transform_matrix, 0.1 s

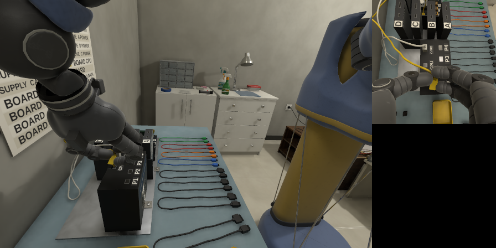R 302 -1022 1000, -48 7 -87, 5 100 6, 0, tips 0 -14 158, 15 5 158, -15 13 161. Base. Camera 623 -898 1231, -91 8 -41, 6 100 7
matrix: -0.875 0.047 -0.482 0.302 0.013 0.997 0.074 -1.022 0.484 0.059 -0.873 1.000; gripper: 0.000; thumb: 0.000 -0.014 0.158; index: 0.015 0.005 0.158; middle: -0.015 0.013 0.161
base: 0.000 0.000 0.000

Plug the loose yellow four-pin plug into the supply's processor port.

matrix: -0.789 0.006 -0.614 0.296 -0.045 0.997 0.068 -1.022 0.612 0.081 -0.786 1.003; thumb: 0.000 -0.002 0.151; index: 0.015 -0.001 0.155; middle: -0.015 0.001 0.154
